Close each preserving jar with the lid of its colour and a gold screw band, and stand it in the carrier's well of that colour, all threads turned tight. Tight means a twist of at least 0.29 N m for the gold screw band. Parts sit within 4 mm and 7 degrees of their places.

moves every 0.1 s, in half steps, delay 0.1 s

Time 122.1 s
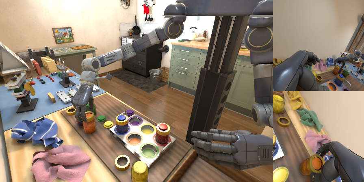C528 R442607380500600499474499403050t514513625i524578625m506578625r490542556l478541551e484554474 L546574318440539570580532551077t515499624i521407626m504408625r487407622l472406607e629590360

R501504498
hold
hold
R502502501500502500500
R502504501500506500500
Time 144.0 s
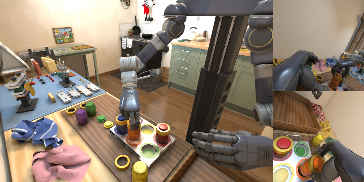C528 R496600360500600499506499400050t514515624i523579625m506580625r490543556l478542550e497572461 L547575318440538570580532550076t515499625i521408626m504408625r488407622l472406608e630589360

R502518504
R500518503
R502518501t503535490
R502516501
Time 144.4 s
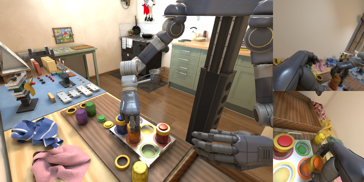C528 R497605361500600499506499400050t514515624i523579625m506580625r490543556l478542550e498574462 L547575318440538570580532550076t515499625i521408626m504408625r488407622l472406608e630589360

R500510503
R500504503
hold
hold
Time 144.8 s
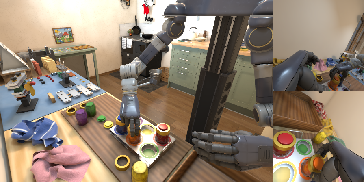C528 R497607360500600499506499400050t514514624i523579625m506580625r490543556l478542550e500575462 L547575318440538570580532550076t515499625i521408626m504408625r488407622l472406608e630589360

Rt502522496i499490499m500489497
R502498501t500504500i500498500m500498500
R502496501t500499500i500501500m500501500
Rt500498500i500503500m500503500
Rt500498500i500504500m500504500
R502496504t500493500i500506500m500506500r500499501l500499501
R502490504t500493500i500506500m500505500r500499502l501497503
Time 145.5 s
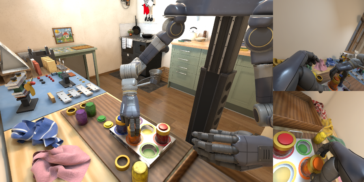C528 R497607360500600499506499400057t514511624i523582625m506583626r490543556l478542550e499575462 L547575318440538570580532550076t515499625i521408626m504408625r488407622l472406608e630589360

R500484503498500499500t501499500i501500500m500499500r500498506l500499504
R502472501t501503500i500498500r500499504l501498504
R496462505m501497500l500499505e483482499
R485464516499506502500r500498503l500500503e484484507
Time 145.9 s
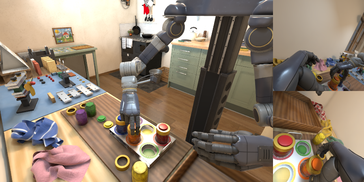C528 R497602361501600498506498400061t515508624i524584625m506584626r490541561l479540555e497573462 L547575318440538570580532550076t515499625i521408626m504408625r488407622l472406608e630589360

R467472530499512502500r500498503l500500503
R444484550500518500500t500501500r500499503
R423496566500524500500r500500502
R411512577501526498500l500500501
